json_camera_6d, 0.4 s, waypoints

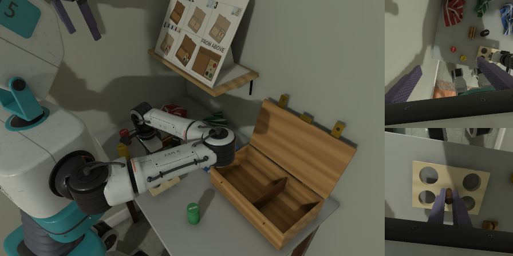R -149 150 993, 5 76 64, -58 -50 64, 15. L -372 -327 872, 15 66 74, 82 33 -46, 128. Base. Camera 818, -5 -76 -64
{"right": {"position": [-0.149, 0.150, 0.993], "rotation": [-0.816, 0.402, -0.416, -0.577, -0.503, 0.644], "gripper": 0.015}, "left": {"position": [-0.372, -0.327, 0.872], "rotation": [0.549, -0.677, 0.491, 0.822, 0.332, -0.462], "gripper": 0.128}, "base": [0.000, 0.000, 0.000]}

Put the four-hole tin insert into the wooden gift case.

{"right": {"position": [-0.113, 0.105, 0.933], "rotation": [-0.899, 0.314, -0.306, -0.435, -0.562, 0.703], "gripper": 0.000}, "left": {"position": [-0.372, -0.327, 0.872], "rotation": [0.549, -0.677, 0.490, 0.822, 0.332, -0.462], "gripper": 0.128}, "base": [0.000, 0.000, 0.000]}
